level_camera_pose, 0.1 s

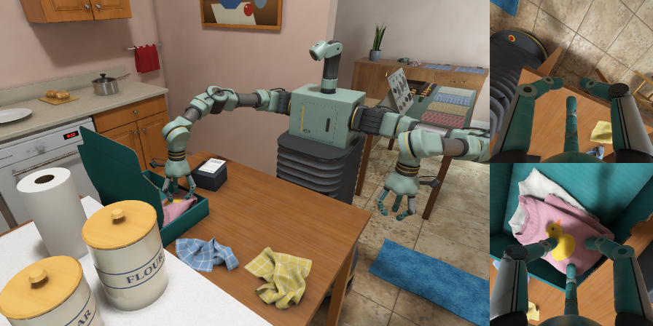R -257 628 866, -8 99 -10, 61 13 78, 50, tips 0 -33 147, 28 16 147, -29 16 146. L 461 590 708, 0 100 0, 38 0 -93, 30, tips 0 23 146, 20 -12 146, -20 -12 147. Base. Camera 710, -1 50 87, 100 1 0
R436657467492599490561513578050t500500500i500500500m500500500 L615647427500600500538500407030t500500500i500500500m500500500 B500500500

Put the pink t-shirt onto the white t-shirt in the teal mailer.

R435663466492599490561512578050t500499500 Li499500501m500501500
